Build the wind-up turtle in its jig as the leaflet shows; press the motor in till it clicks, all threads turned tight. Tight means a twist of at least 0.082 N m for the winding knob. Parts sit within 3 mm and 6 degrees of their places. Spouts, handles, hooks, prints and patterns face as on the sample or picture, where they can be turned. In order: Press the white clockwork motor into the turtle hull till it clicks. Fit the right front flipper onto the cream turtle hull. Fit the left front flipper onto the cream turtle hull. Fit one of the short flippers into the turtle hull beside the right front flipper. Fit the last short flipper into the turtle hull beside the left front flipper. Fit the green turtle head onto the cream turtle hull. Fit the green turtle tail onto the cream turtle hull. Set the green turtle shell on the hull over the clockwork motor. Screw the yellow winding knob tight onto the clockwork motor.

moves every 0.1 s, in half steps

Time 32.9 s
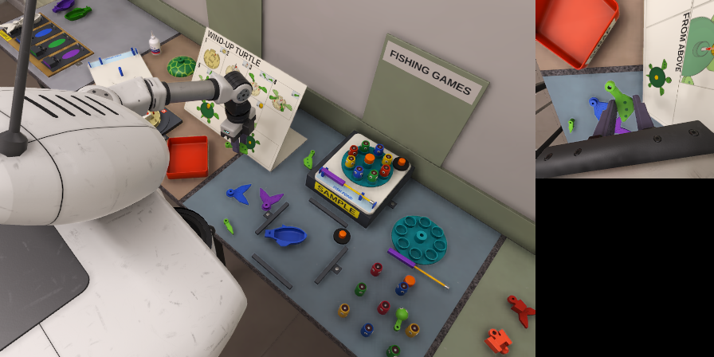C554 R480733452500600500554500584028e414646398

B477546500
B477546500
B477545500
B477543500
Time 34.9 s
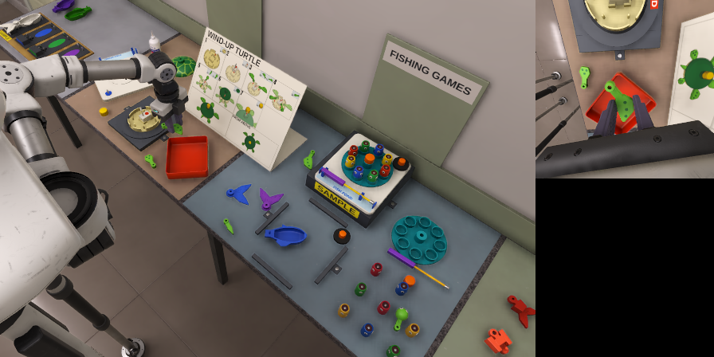C554 R430733472500600500554500584028e364646417

R473516556
R465520574
R455526589500498500500
R452532595
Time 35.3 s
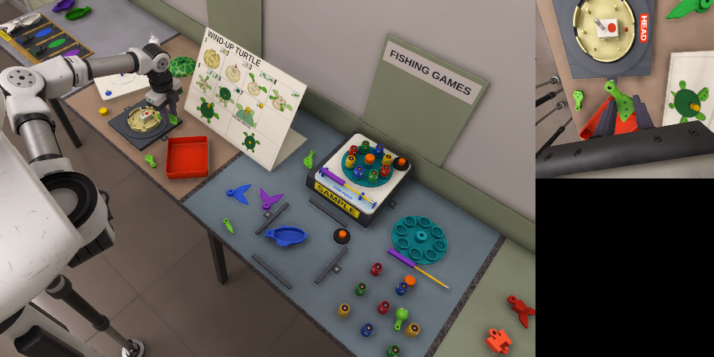C554 R423738487500600499553501585028e366652421

R457538587
R466540570
R479536541
R491530519
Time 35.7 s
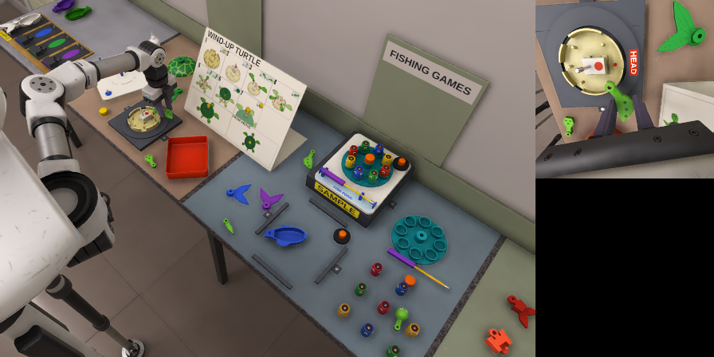C554 R417745500500600499553501585028e372661425

R498518506
hold
hold
R500500498
R500502498
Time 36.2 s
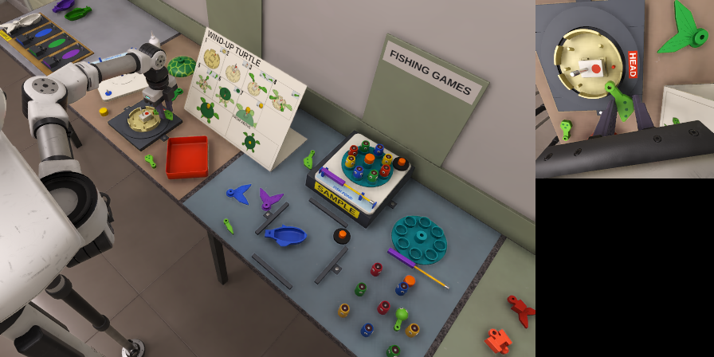C554 R417747500500600500553500585028e372663426

R497506490
R497512482500502500500
R497516480
R497516486
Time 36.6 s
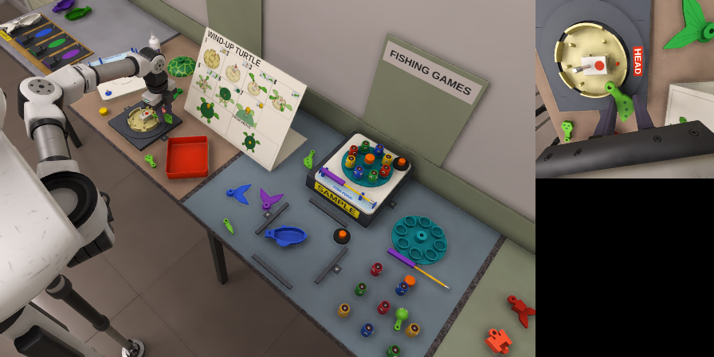C554 R416749497500600500554500584028e370663424

R500516492
R500516498
R502518498
R502518498
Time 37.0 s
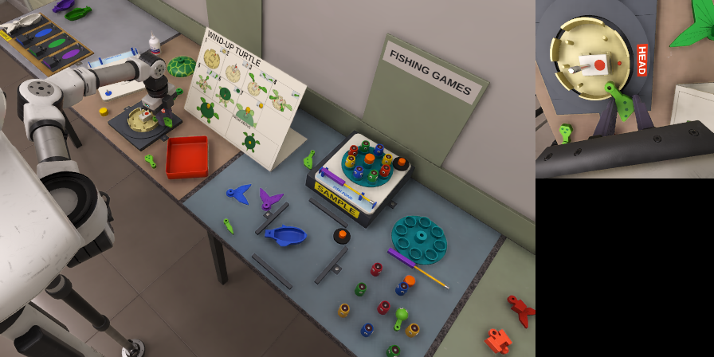C554 R416752496500600500554500584028e370664424

hold
hold
R502506498498500500510
R502506498498500500509
hold
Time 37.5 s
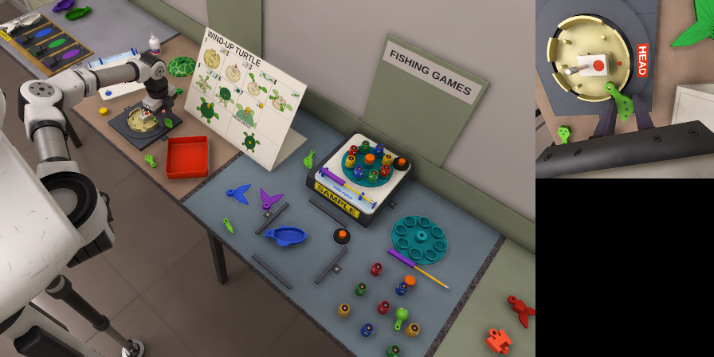C554 R416753496500600500554500584032e370665424

R502504500500500500500
R500500500
hold
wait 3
R500478500
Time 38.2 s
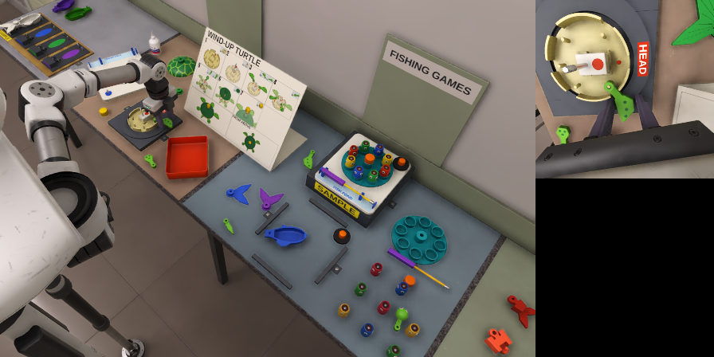C554 R416753496500600500554500584037e370665424

R502456496500502500503
R517436477500506500500
R537436450500510502505
R559452422502514504500
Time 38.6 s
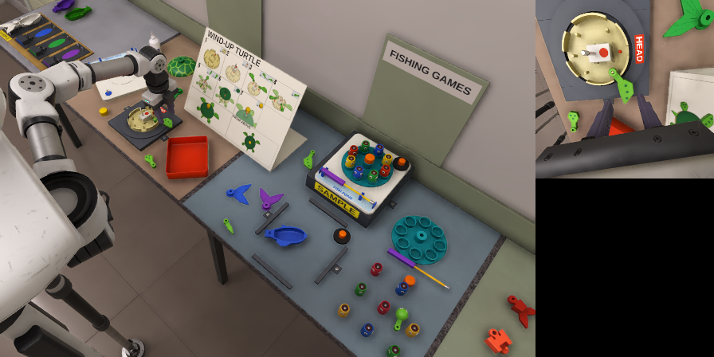C554 R420743491499600500557500582042e368657422

R574476403502518504500
R580490395502520502500e497468490
R582492395502520502500e506472496
R586490396502522504500e522474505
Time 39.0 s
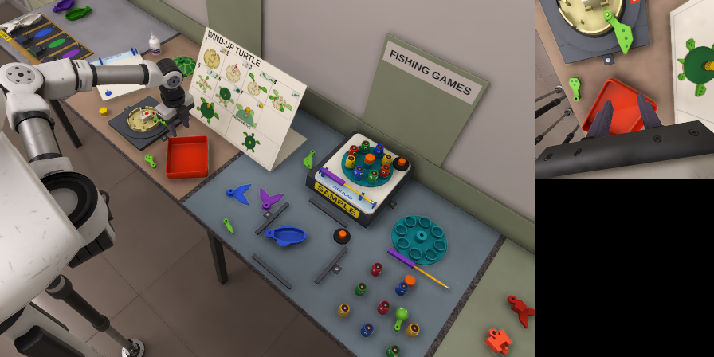C554 R435739471497600503567500574042e367649420

R594490402502524504503
R598492408502526504500
R603492415504528504500
R609492423504530504500
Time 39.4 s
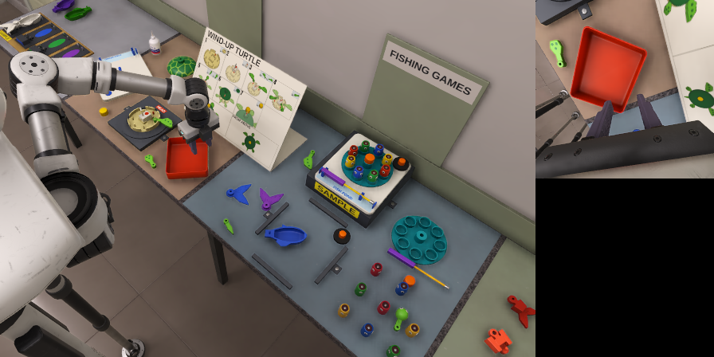C554 R455737451495600506580500560044e378644424

R616494431504530504500
R620496438504532502500
R623494446506532502500
R625494450506534502500
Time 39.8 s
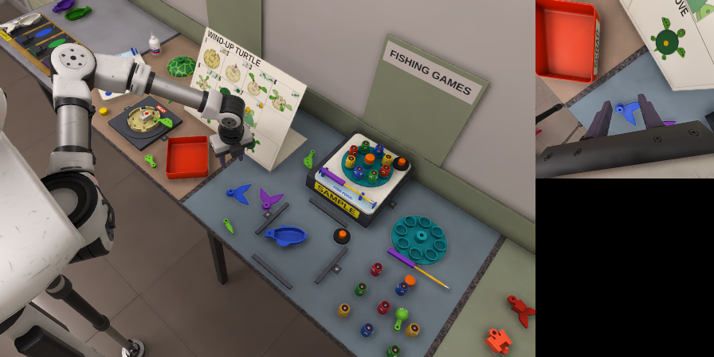C554 R479736438495599512591500541045e398643429

R627494454508534501500
R630496466508534501500
R631498486508536501500
R629504518506534502500
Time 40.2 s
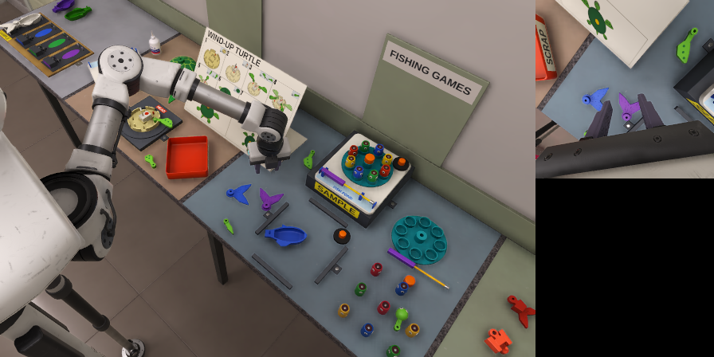C554 R506735431497598518599500517045e423646430

R623508546504532500500
R613510573504530500500
R600516588504528500500
R574536588504520500500
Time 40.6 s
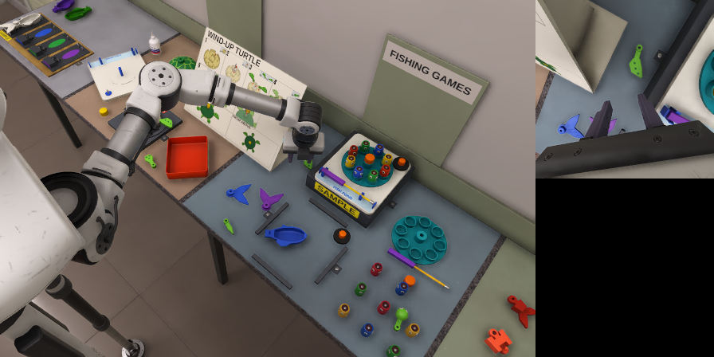C554 R530737443500598521600501495045e442655428

R547554575504510498500
R519556553
R504544532
R497524514
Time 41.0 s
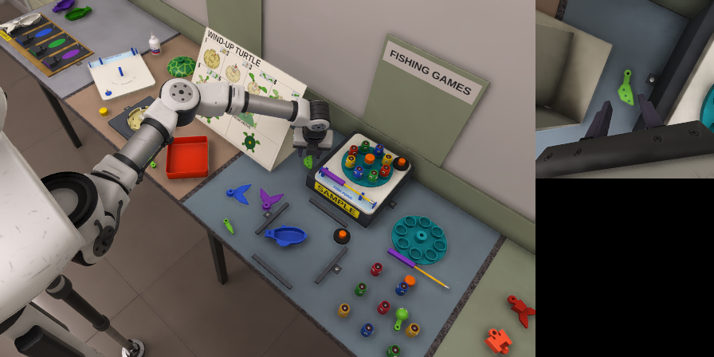C554 R536746453501598522600501491045e449664426

hold
hold
R498500502500498500500
hold
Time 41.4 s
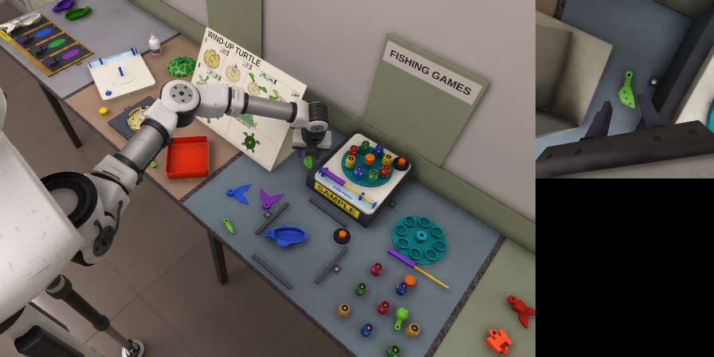C554 R536748454502597522600500491045e449665426

hold
R502512504500500500495
R505526510500500500492
R505536510
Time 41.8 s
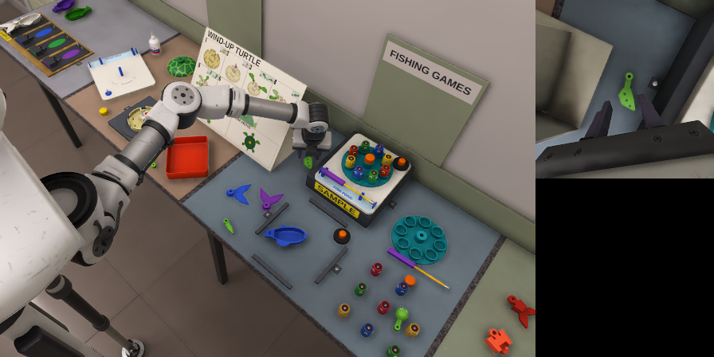C554 R536750455502598522600500492043e450667426

R502538508
R500530504
R500524502
R500512500
